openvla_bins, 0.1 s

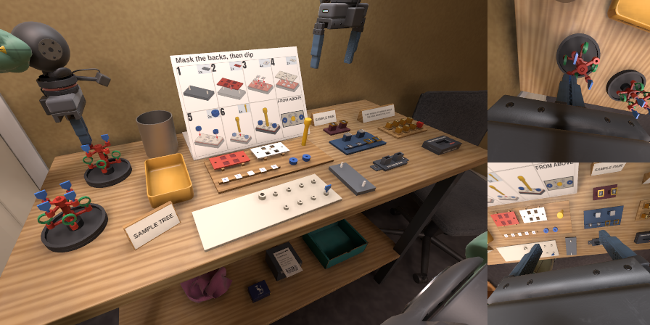R 229 -263 579, 0 81 58, 88 -28 39, 110. L -400 -60 568, 0 81 59, 41 54 -74, 2. Camera 391, 0 -81 -58

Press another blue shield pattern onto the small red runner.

128 128 128 128 128 128 255 128 128 128 128 128 128 0
